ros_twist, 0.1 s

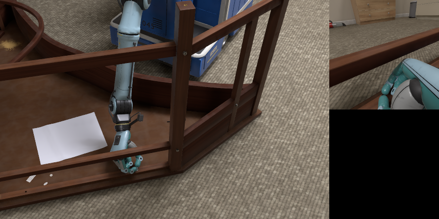R 974 315 47, 1 61 -79, 100 -3 0, 0, tips 20 43 128, 22 65 130, 8 52 88, -12 48 78, -25 46 71. Camera 1666 824 1287, -60 -34 -72, -51 86 2

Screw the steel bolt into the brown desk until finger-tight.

twist: {linear: {x: -0.003, y: 0.002, z: -0.001}, angular: {x: 0.00, y: 0.00, z: -0.17}}
gripper: {position: 0.000}
thumb: {thumb_x: 0.005, thumb_y: 0.027, thumb_z: -0.017}
index: {index_x: 0.005, index_y: -0.024, index_z: -0.016}
middle: {middle_x: 0.000, middle_y: 0.000, middle_z: 0.000}
ring: {ring_x: 0.000, ring_y: 0.000, ring_z: 0.000}
little: {little_x: 0.000, little_y: 0.000, little_z: 0.000}
